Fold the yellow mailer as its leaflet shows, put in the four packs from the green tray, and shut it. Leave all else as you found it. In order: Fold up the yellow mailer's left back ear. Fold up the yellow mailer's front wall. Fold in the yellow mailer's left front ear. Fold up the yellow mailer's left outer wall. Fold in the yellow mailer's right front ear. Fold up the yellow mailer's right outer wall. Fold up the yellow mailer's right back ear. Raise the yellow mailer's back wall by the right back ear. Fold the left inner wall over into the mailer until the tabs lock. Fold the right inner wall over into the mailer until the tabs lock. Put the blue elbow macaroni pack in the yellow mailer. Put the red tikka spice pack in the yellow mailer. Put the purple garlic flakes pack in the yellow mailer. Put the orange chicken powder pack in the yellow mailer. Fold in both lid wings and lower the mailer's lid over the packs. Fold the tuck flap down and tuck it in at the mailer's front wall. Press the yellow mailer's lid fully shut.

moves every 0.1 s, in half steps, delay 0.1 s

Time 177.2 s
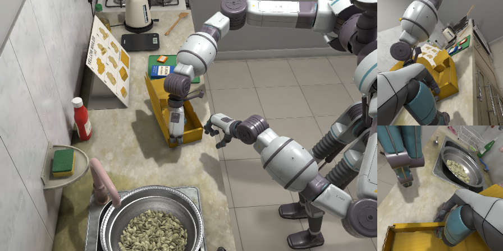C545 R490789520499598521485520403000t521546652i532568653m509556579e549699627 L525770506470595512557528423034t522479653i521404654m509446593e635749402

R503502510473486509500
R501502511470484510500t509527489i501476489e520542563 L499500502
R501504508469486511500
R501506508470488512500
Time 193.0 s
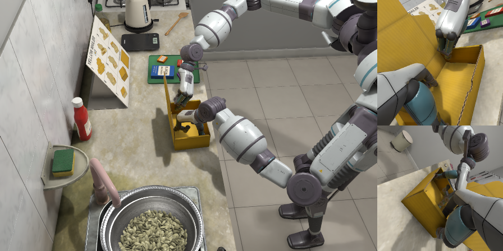C545 R487788571453585478516484403000t518547650i526570652m509556578e579711686 L501795534500600501586501450080t521511652i521376654m509446593e600766440

R498518503481498495500 Lt500493502i502498499
R497516500488498496500 Li502497499
hold
R497516498 Li502496498
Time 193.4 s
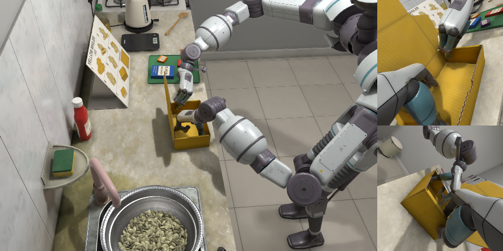C545 R487788572455583468516472405000t516548650i525571653m509556578e583719687 L501795534500600501587501450080t521511652i521376654m509446593e600766440

Li502495498
Li502494497
R497522498503500500500 Li502494497
R498530496507500500500e489490491 Li502493497
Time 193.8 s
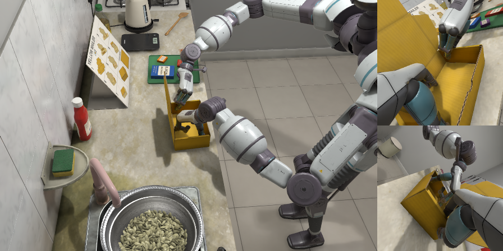C545 R487788572454583468516473405000t516549650i525571653m509556578e583718687 L501795534500600501587500450080t521511652i521375654m509446593e600766440

R498538496511498499500t509519493i504478490 Li502493497
R496546495511498499500t509519493i504479491 Lt500494501i502493497
R496554495511498499500 Li502493497
R496558495511498496500 Li502493497
